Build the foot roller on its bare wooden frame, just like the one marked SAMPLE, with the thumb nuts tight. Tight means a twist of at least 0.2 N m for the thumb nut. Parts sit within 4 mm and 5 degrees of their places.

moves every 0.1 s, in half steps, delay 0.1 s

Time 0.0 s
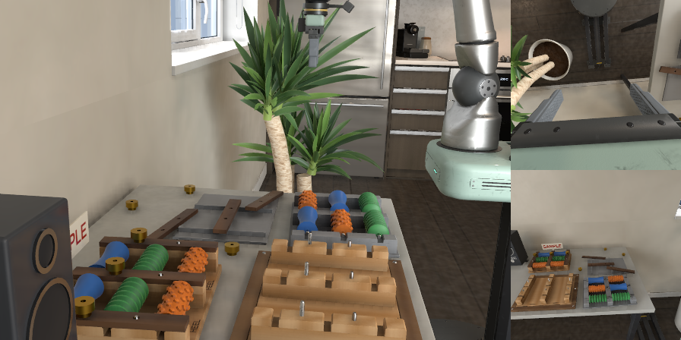C515 R537532648500600500487500401110e621449627

hold
B501500503
B504500509
B509500518
B513500528
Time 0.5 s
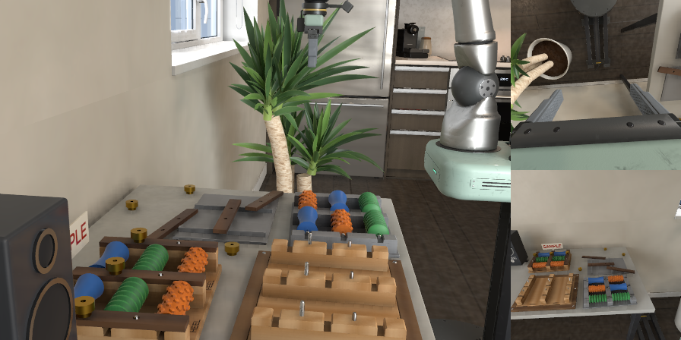C515 R535532646500600500489500401110e620449627

B517499537
B521499544
B526498551
B529496558
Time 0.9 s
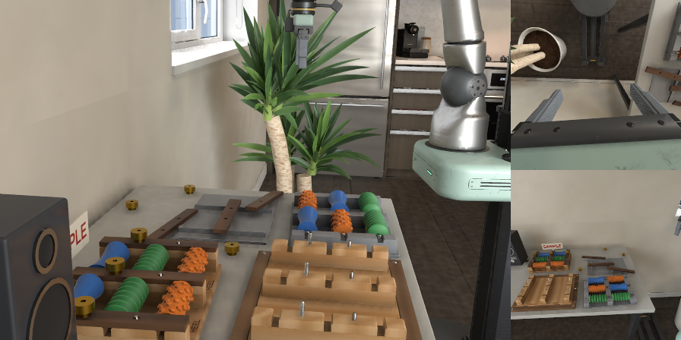C515 R525532632500600500501500400110e613449624

B532495564
B534493569
B536490573
B538487576
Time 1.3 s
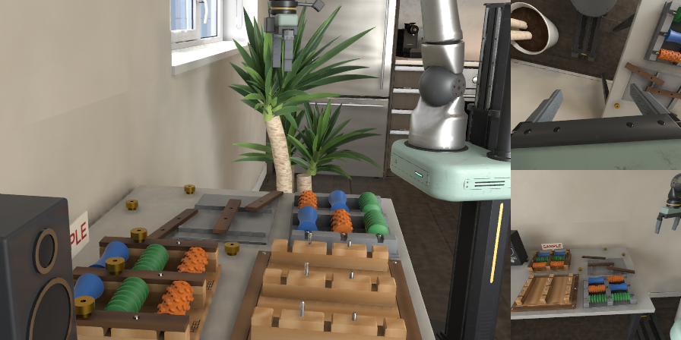C515 R512532611500600500521500402110e600449621

B539485579
B538483579
B536480578
B533478577
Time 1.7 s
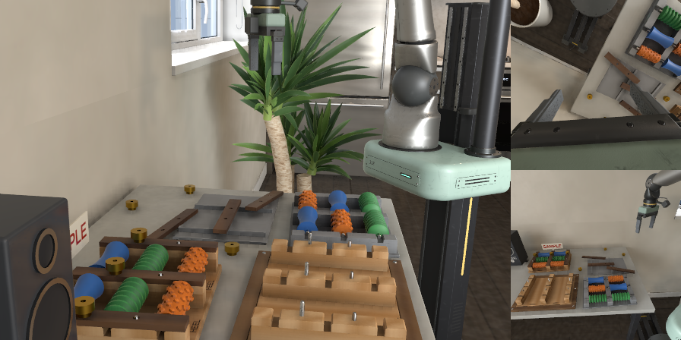C515 R501532586500600500544500410110e585449616

B531478575
B528478571
B525477567
B521478561
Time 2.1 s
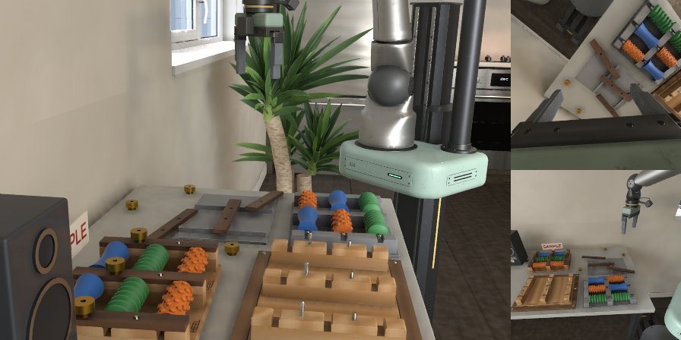C515 R498532565500600500564500423110e572449613

B517480555
B514482548
B512485541
B509488533
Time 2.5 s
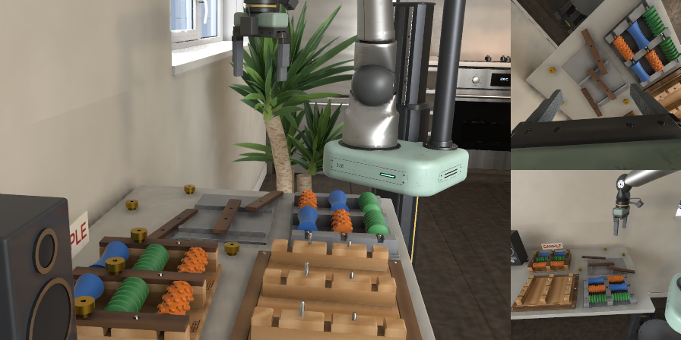C515 R499532552500600500576500435110e564449611

B505490523
B503494514
hold
hold
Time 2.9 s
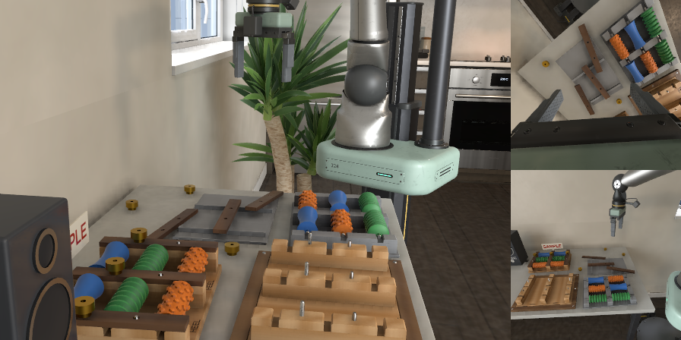C515 R500532547500600500580500439110e560449611

hold
hold
hold
hold
R505512476498496499500
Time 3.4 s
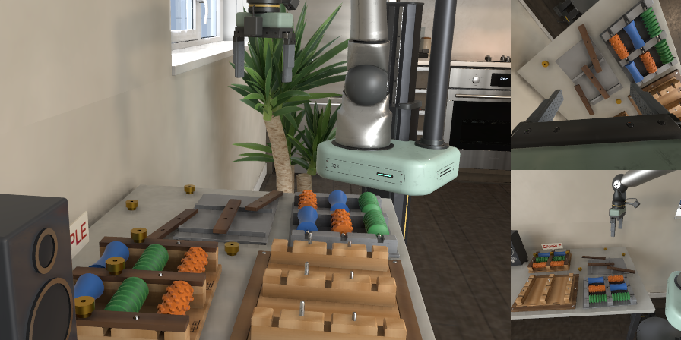C515 R501532548500600500580500439110e560449611

R512524449496492500496
R518534421493490502500
R521542408493488502500
R523548398490486503500
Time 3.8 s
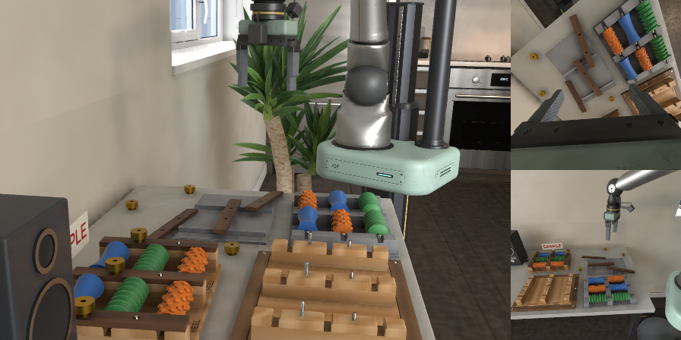C515 R503537537500600497583498444106e559450604

R525548392490484503495
R525548390490484503500
R524550387489484502500
R525550390488484504500
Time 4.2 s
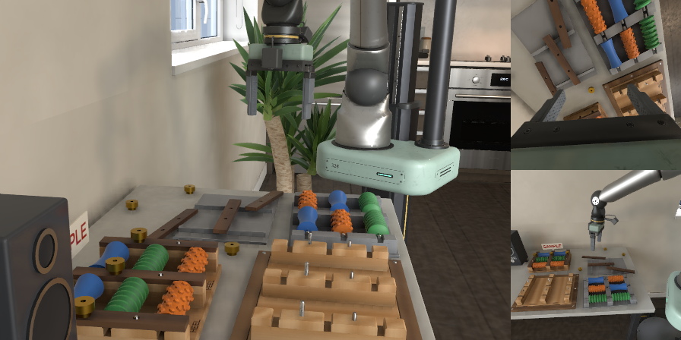C515 R509548513499600491589497454101e557457588

R525550392490484505495
R525550390490484505500
R524548389490486505497
R524548389490486505500
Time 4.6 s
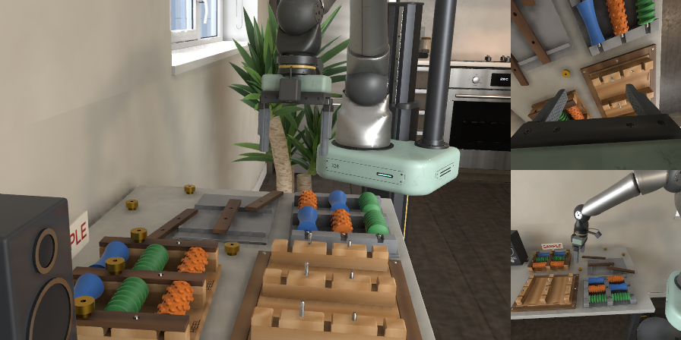C515 R514559489498599484594496465096e555466572

R524550389490484505500
R524548389488484504500
R525548392490486505496
R523546398489486507500
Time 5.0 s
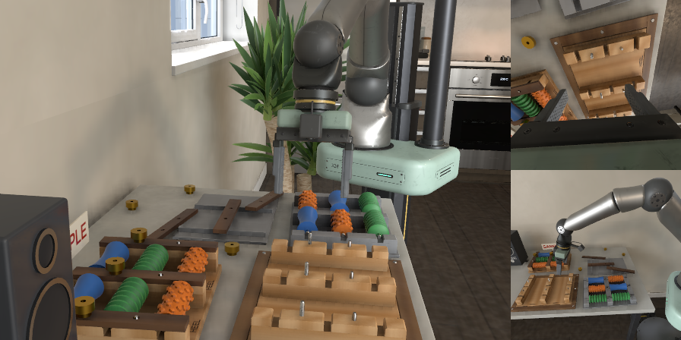C515 R520570464497597476597497477093e554481557

R521542408490488505500
R513536435492492504500
R507534462497494503500
R502518484
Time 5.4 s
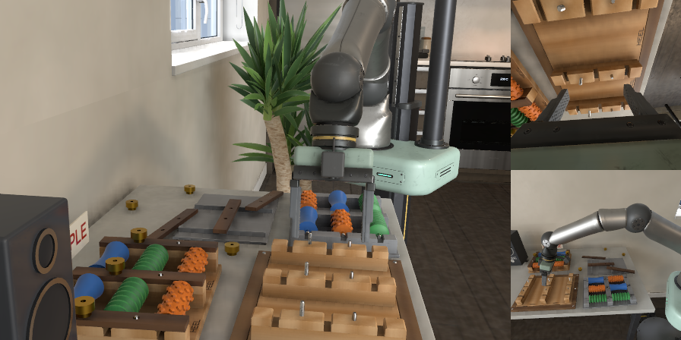C515 R525580445496596471599499485089e553498545

hold
hold
hold
R498512499497500501500
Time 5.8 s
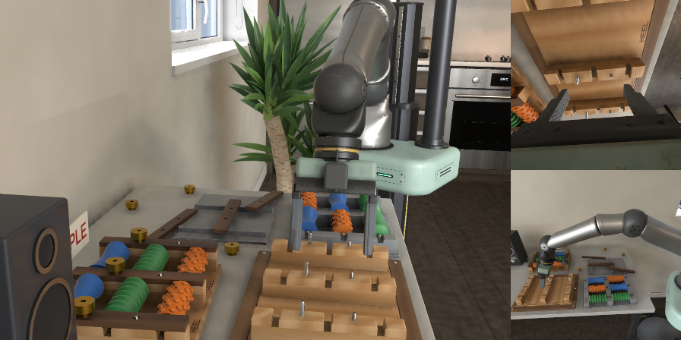C515 R525582443496595470599500487089e553501544

R496524500
R497528501
R498524499
R500522500e507510494
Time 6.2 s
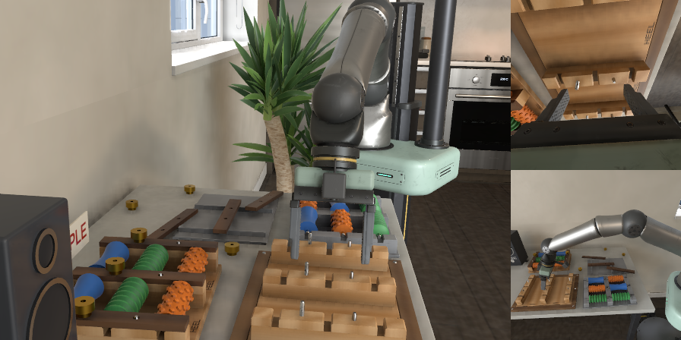C515 R524587443496595469599500487089e553503543

R500522500
R500514500
hold
hold
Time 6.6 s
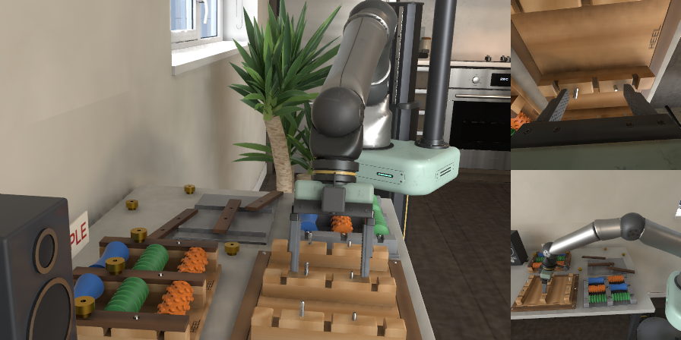C515 R524591443496595469599500487089e554504542

R500500500500500500460
R500500500500500500460
R500500500500500500460
R500500500500500500490
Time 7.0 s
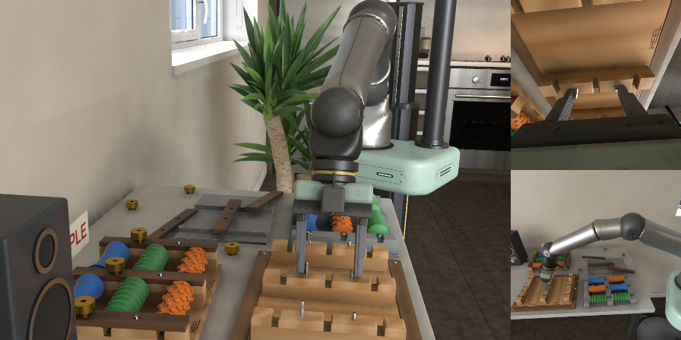C515 R524591443496595469599500487070e553504542

R500500500500500500490
R500500500500500500490
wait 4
R500488500
R500476500
R500462500
R500454500
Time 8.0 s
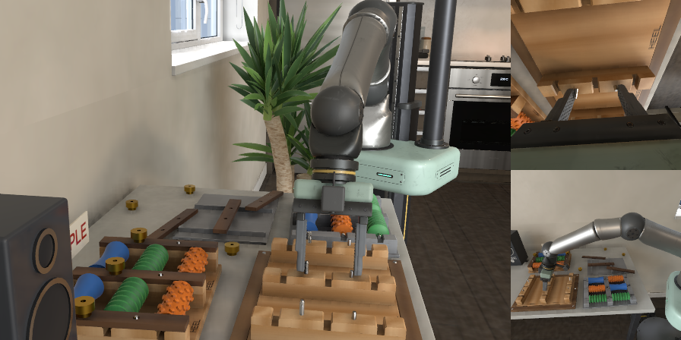C515 R524589443496595470599500487070e554503543

R500446500498504499500
R501444503498506499500
R502456505500510500500
R504476508502514501500
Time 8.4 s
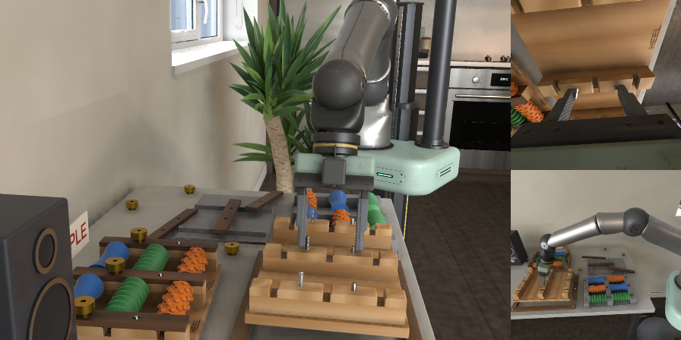C515 R524579444495595469599500483070e555499545

R504484508500516500500
R504484512500518500500
R503486514500522500500
R506488513501528498500
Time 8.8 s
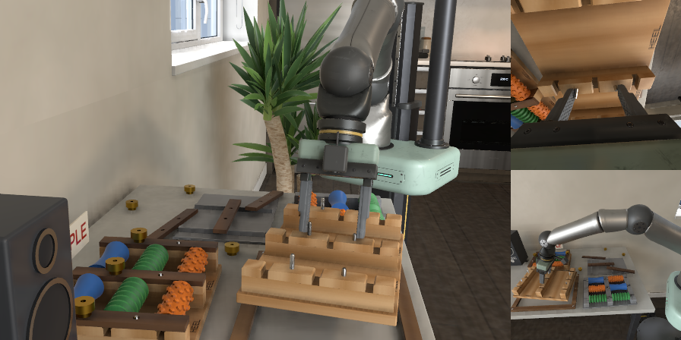C515 R525576445491595471596500471070e558497545

R505488515501530498500
R505492517502528501500
R505494517502528501500
R505494515500530500500
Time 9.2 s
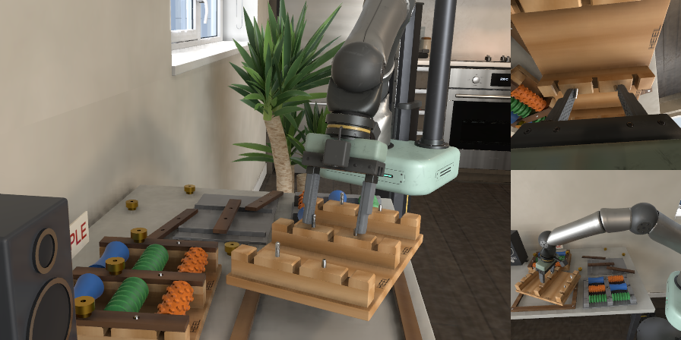C515 R526575448485596475587500450070e563495546

R505494517499530502500
R505494517499528502500
R505494517498528499500
R502494518498530499500
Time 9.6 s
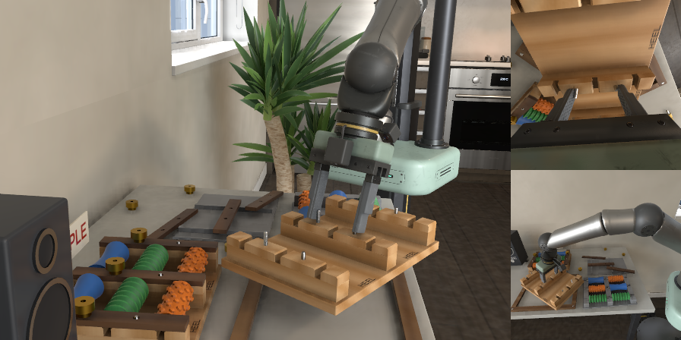C515 R527575452479596479572501431070e569494546

R502494518500530500500
R503494516500528500500
R502496518500528500500
R502496518500530500500
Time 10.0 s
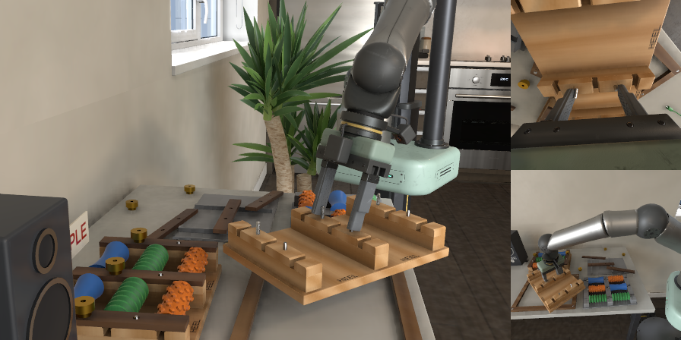C515 R527575455475596484553500415070e573494546

R502496518500530500500
R500494517500528500500
R498494518500528500500
R498496516500528500500
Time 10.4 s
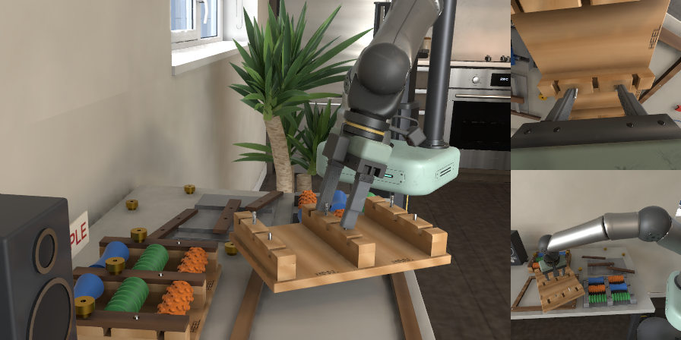C515 R527575459472596491531500405070e576495546

R498498518501530503500
R500498517501530503500
R501500515499526502500
R499502515499522502500
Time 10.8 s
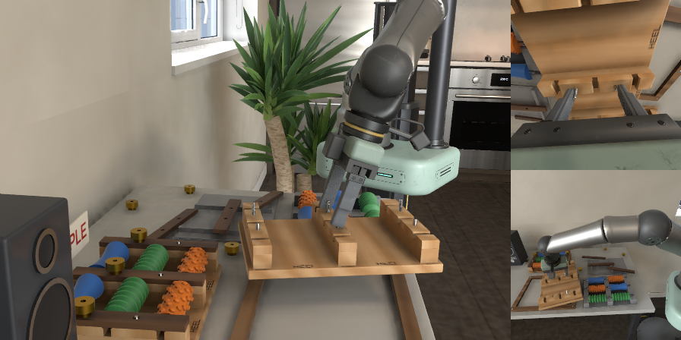C515 R527576463470595499505501400070e579497545

R500502513499518502500e513510494
R501504509499514502500
R499512508499512502500
R499520508501510503500
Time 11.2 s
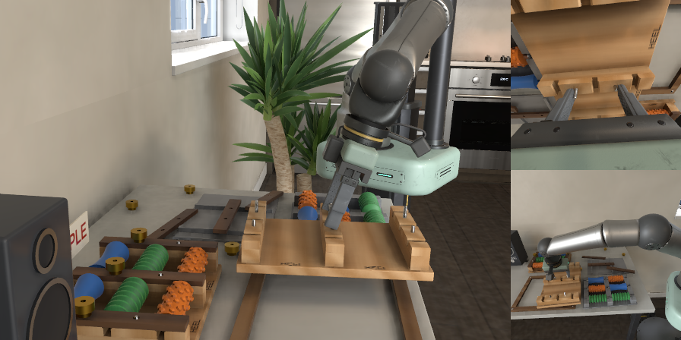C515 R527578466469595503492500400070e581499544

R500528504
R502528501500502500500
R500516500
hold
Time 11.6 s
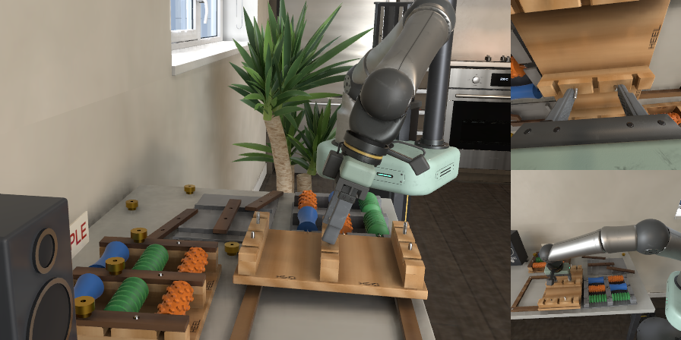C515 R526586467469595505486500401070e581503542

hold
hold
hold
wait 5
R501498503
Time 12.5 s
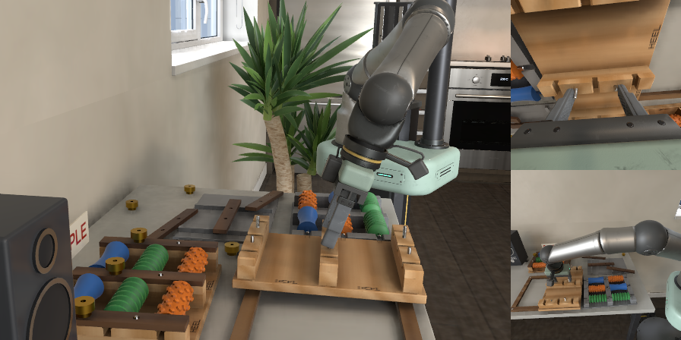C515 R526586467469595505487500401070e581502542

R501502503
R500502500
R500502500
R500502500
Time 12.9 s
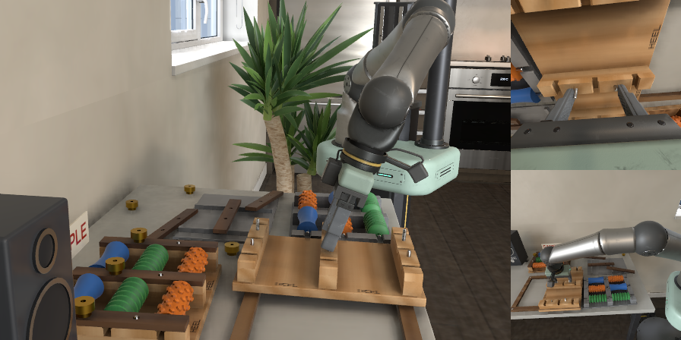C515 R526587467469595505487500401070e581503542

R502500501
R502498501
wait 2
R500494500
hold
R500494500
hold
R500500500500500500516
hold
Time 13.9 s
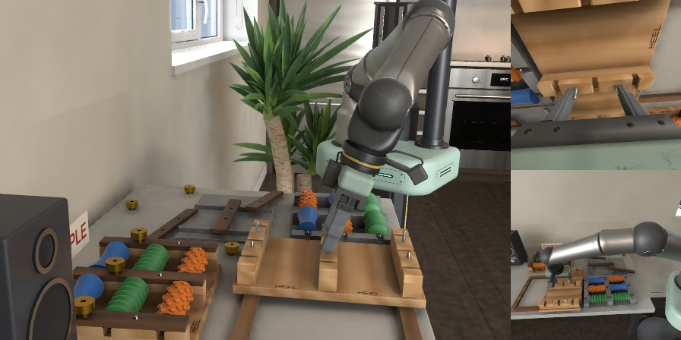C515 R526588467469595505487501401070e581503542

hold
hold
R502492501
R500470500
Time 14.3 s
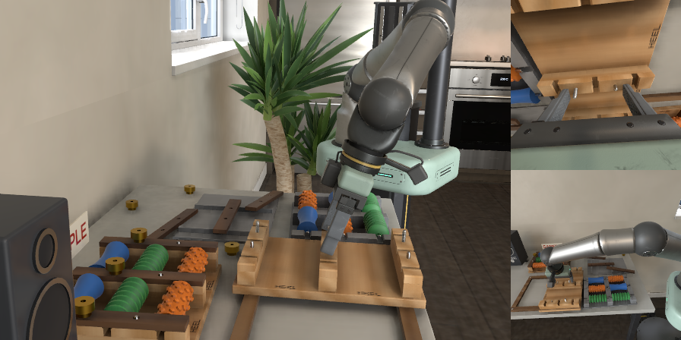C515 R526587467469595505487501401086e581504542

R503454510501492498496
R509452529507474494500
R515460546512456490494
R516478555514444486500
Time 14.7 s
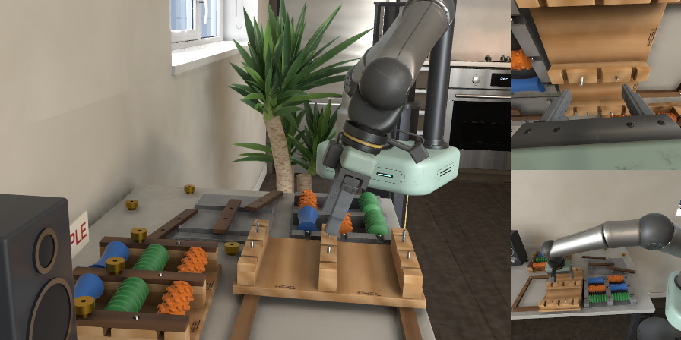C515 R527579470470595504496503400082e581496546

R517494559514440484495
R518500562514440486500
R520500561512438485495
R520500561510438484500
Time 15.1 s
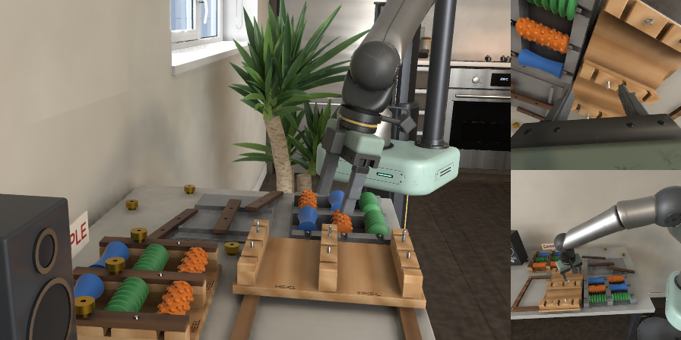C515 R531576483479598502541511409072e578481556

R517500559509438486495
R518500560507438488500
R520500563505438487495
R518502562505438487500
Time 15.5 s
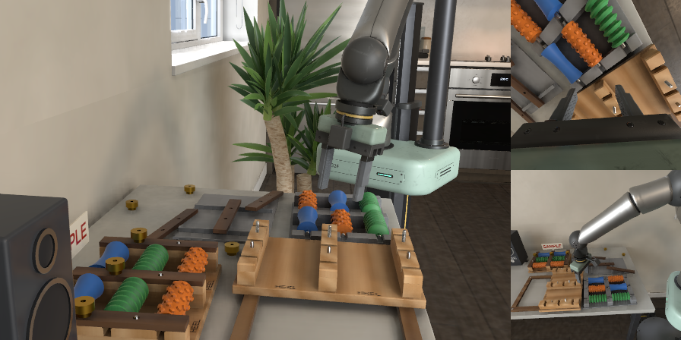C515 R535577496489599501580509440062e572470566

R517512557503440486497
R516530550502448488500
R511544538501460492500e486498503
R506548517500480496500
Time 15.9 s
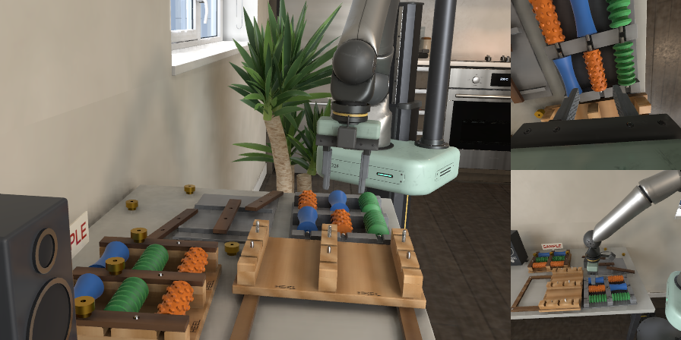C515 R539580509498600500598502482054e565464574

R500538504
R499518502
hold
R500500500
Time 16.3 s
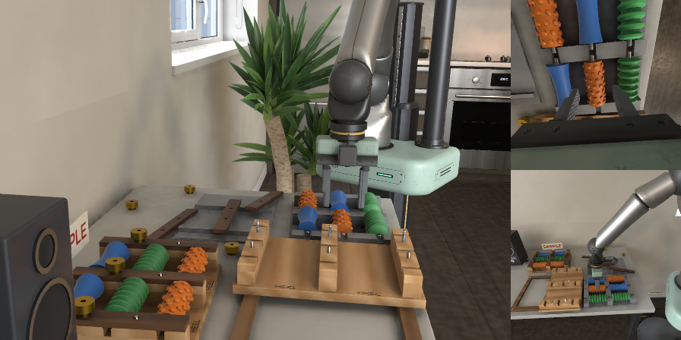C515 R540588512500600500600500490054e564466572

hold
hold
hold
R501500498
hold
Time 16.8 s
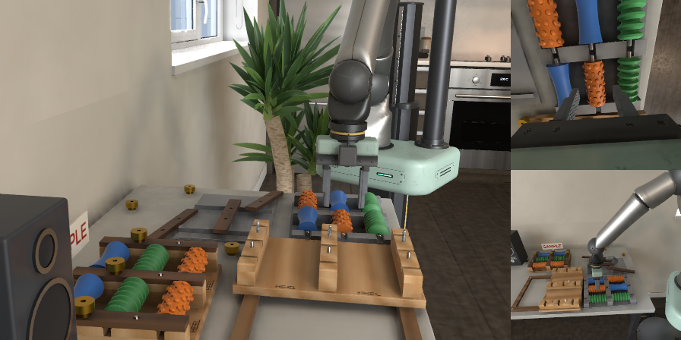C515 R540588512500600500600500490054e564466572

hold
R500516500
R498532499
R498538499502498501500
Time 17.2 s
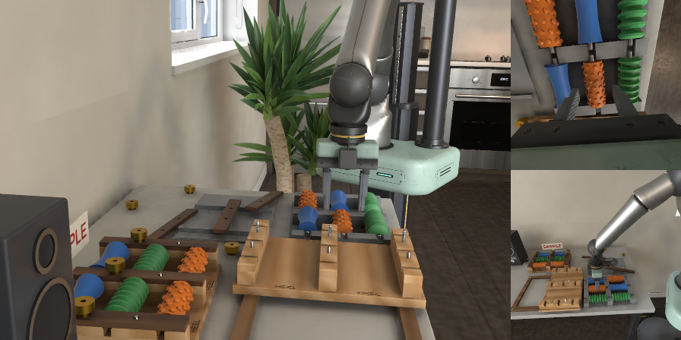C515 R540590511500600500600500490054e564466571

R498536499
R498534499
R498530499
R500518500
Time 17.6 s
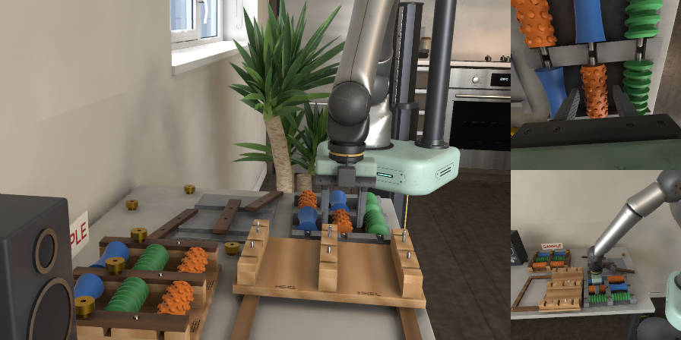C515 R539598511500600501600500491054e563471566

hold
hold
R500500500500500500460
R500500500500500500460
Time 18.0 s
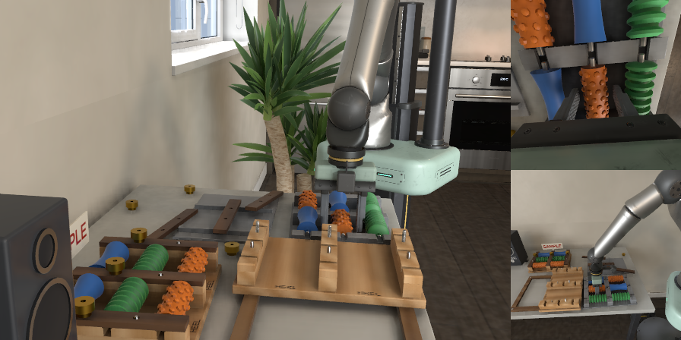C515 R539600511500600501600500491052e562472564

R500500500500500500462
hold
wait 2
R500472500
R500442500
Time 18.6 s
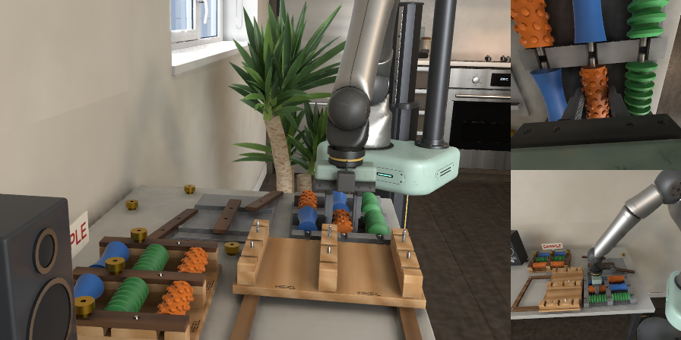C515 R539599511500600501600500491038e562472564

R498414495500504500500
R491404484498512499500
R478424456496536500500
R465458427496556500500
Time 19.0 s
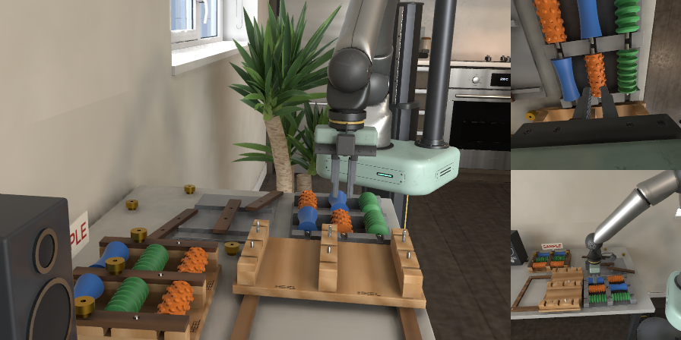C515 R538580508500600499599500483000e564464573

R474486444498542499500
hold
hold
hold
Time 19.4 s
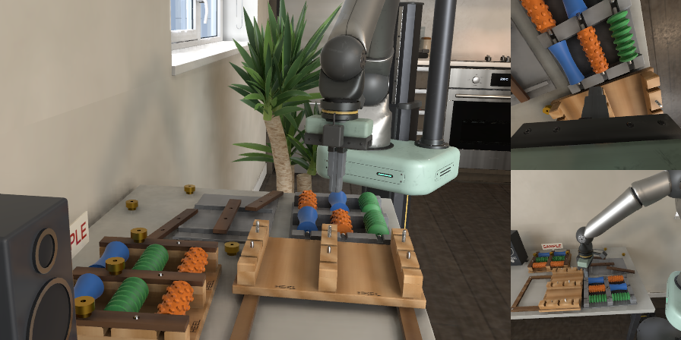C515 R534577499500600497592499460000e565467569

R508500518502486501521
R520502539502470501540
R528510553503460499536
R527524555504458500500
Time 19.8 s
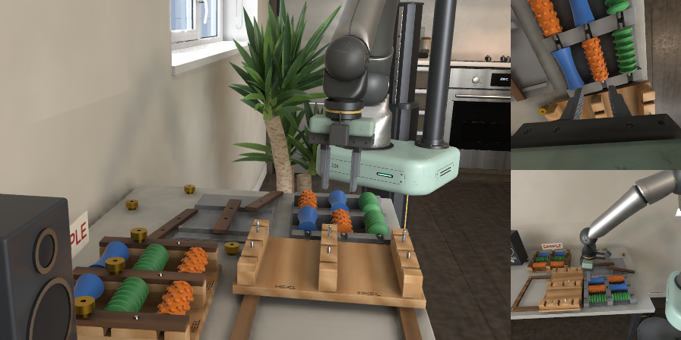C515 R537577505500600498597500474053e565465572

R517536536503474499500
R506538513500490500500
R502526501
hold
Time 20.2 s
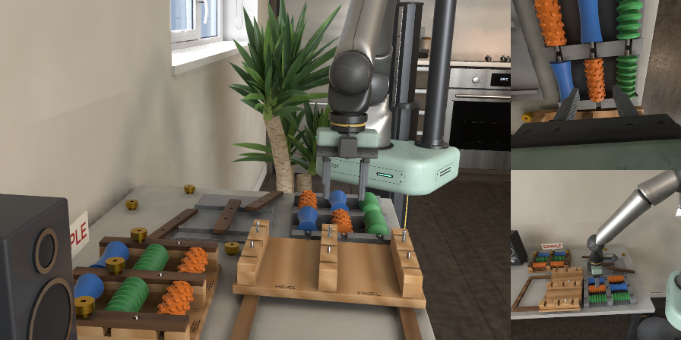C515 R540585511500600500600500491054e564464574

hold
hold
R499520502
R499538502
R498544499
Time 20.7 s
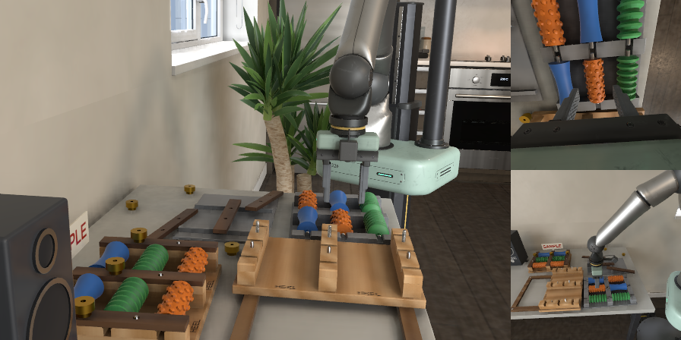C515 R540587511500600500600500491054e563465572

R498544499
R500542500
R500538500
R499522502502500501500
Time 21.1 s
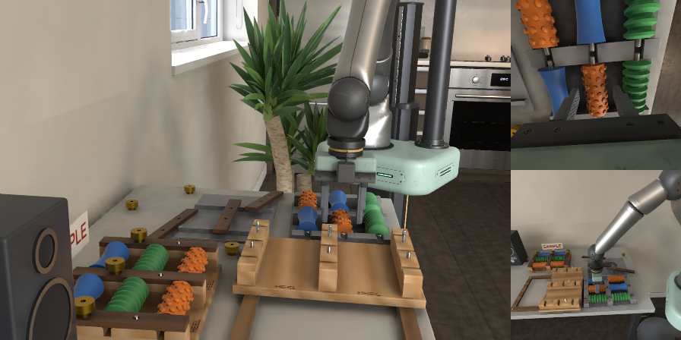C515 R539597511500600500600500491054e562470567

hold
hold
R500500500498500499460
R500500500500500500460
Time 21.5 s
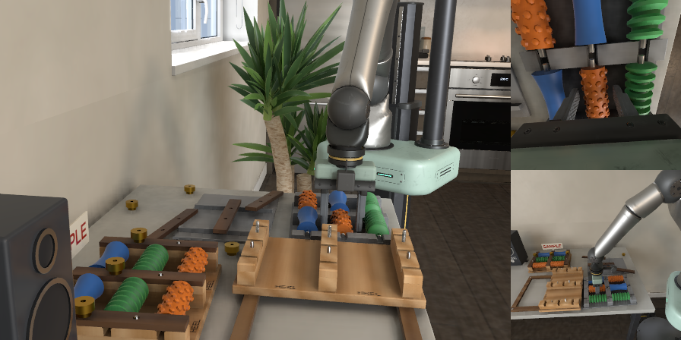C515 R539599512500600501600500491054e562471565

R500500500500500500460
R501500498500500500490
R500500500500500500490
R500500500500500500490
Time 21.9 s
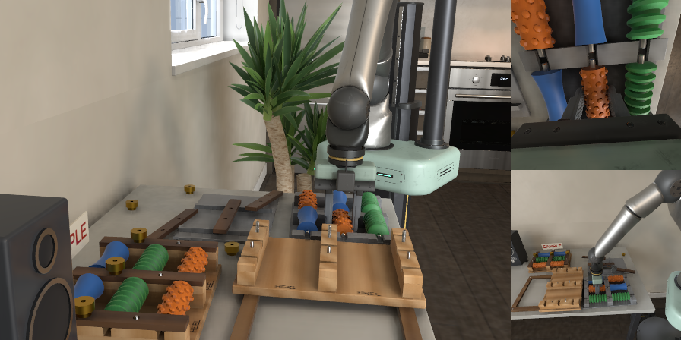C515 R539599512500600500600500491038e562471565

hold
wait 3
R500472500
R498442499
R496414494500504500500
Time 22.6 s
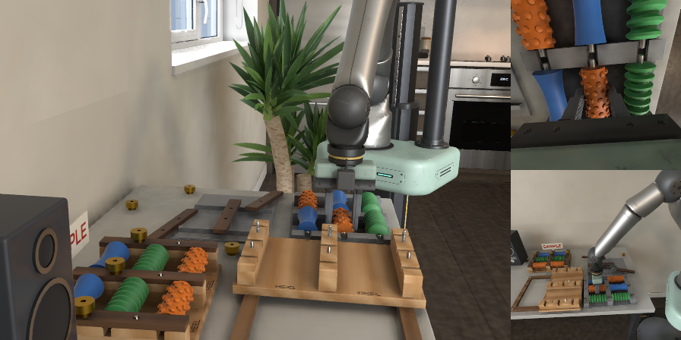C515 R539597512500600500600500491038e562470566

R493404485500512500500
R480424456498534499500
R464458425494558500500
R458486410494566500500e505540446
